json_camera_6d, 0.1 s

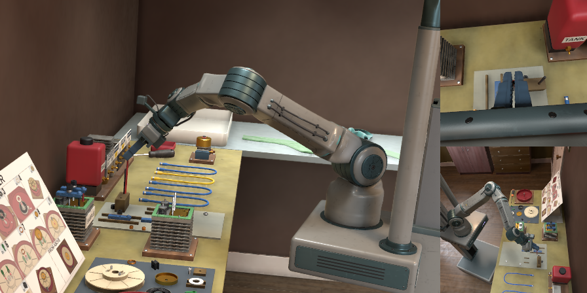R -267 25 2021, -71 67 21, 7 -24 97, 3. Base. Camera 1533, 8 -97 -24
{"arm": {"position": [-0.267, 0.025, 2.021], "rotation": [-0.696, -0.707, -0.126, 0.066, -0.237, 0.969], "gripper": 0.003}, "base": [0.000, 0.000, 0.000]}

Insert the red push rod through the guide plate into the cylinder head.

{"arm": {"position": [-0.234, 0.024, 1.980], "rotation": [-0.702, -0.702, -0.121, 0.065, -0.233, 0.970], "gripper": 0.000}, "base": [0.000, 0.000, 0.000]}
